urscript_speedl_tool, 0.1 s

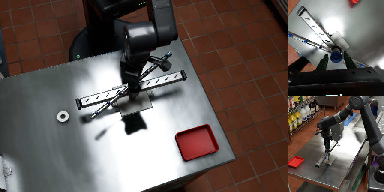R 33 835 446, 0 100 0, -27 0 -96, 50. Camera 985, 7 90 42, 100 -8 0

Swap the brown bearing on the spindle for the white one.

speedl(in_tool([0.000, 0.000, 0.000, 0.00, 0.00, 0.00]), a=5)
rq_move(138)
